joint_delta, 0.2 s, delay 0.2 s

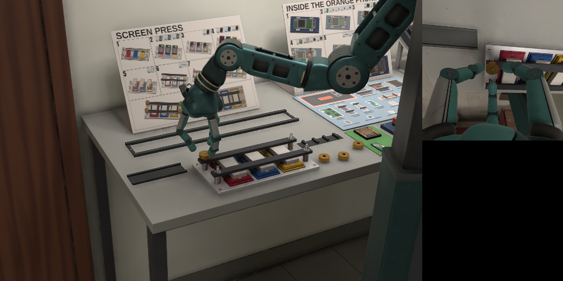R joints -81 23 79 7 -66 169, 147 482 942, 0 -5 -100, 2 -100 5, 41, tips 0 -28 153, 25 15 153, -25 15 152. Torso joints 822. Base. Camera -1077 470 1596, 89 0 -46, 0 -100 1

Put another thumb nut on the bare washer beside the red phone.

R515493593560429423500t500500500i501500500m499500500 B500500500
